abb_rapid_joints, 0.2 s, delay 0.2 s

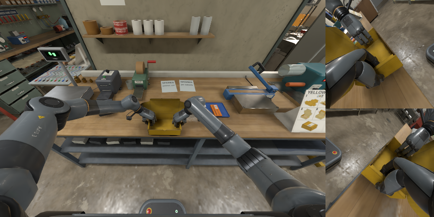R joints 33 29 -32 85 64 -80 -61, 571 -120 915, 9 -14 -99, -7 99 -14, 5, tips 16 40 122, 25 62 124, 6 62 122, -14 59 121. L joints 74 45 -108 64 -29 41 85, 583 95 915, 4 5 -100, 0 100 5, 4, tips 17 -39 121, 25 -59 124, 6 -60 123, -14 -61 120. Torso joints 779. Base. Head 0 46. Camera 124 0 1536, 70 0 -71, 0 -100 0
T_ROB_R: MoveAbsJ [32.8,28.7,-32.2,84.9,64.5,-79.8,-61.3], vmax, fine, tool0;
T_ROB_R: g_MoveTo 4.7;
T_ROB_R: Set_thumb [16.4,40.5,122.0];
T_ROB_R: Set_index [24.9,61.8,123.8];
T_ROB_R: Set_middle [5.6,61.6,122.5];
T_ROB_R: Set_ring [-13.7,59.3,120.9];
T_ROB_L: MoveAbsJ [73.6,44.7,-108.5,63.8,-28.5,40.8,85.3], vmax, fine, tool0;
T_ROB_L: g_MoveTo 4.3;
T_ROB_L: Set_thumb [17.1,-38.6,121.3];
T_ROB_L: Set_index [24.6,-59.0,123.5];
T_ROB_L: Set_middle [5.6,-59.7,123.4];
T_ROB_L: Set_ring [-13.8,-60.5,120.1];
Set_torso [779.4];
Set_base [0.0,0.0,0.0];
Set_head [0.1,45.8];

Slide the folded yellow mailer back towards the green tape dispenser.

T_ROB_R: MoveAbsJ [32.8,28.7,-32.3,85.0,64.4,-79.9,-61.3], vmax, fine, tool0;
T_ROB_R: g_MoveTo 0.5;
T_ROB_R: Set_thumb [18.7,60.6,113.1];
T_ROB_R: Set_index [23.9,47.1,118.7];
T_ROB_R: Set_middle [5.6,59.1,121.5];
T_ROB_R: Set_ring [-13.8,58.1,120.0];
T_ROB_L: MoveAbsJ [73.7,44.7,-108.5,64.0,-28.6,40.7,85.4], vmax, fine, tool0;
T_ROB_L: g_MoveTo 0.0;
T_ROB_L: Set_thumb [20.0,-57.4,113.2];
T_ROB_L: Set_index [23.6,-47.6,119.3];
T_ROB_L: Set_middle [5.6,-53.3,120.8];
T_ROB_L: Set_ring [-14.1,-59.5,119.1];
Set_base [82.4,0.0,-0.1];
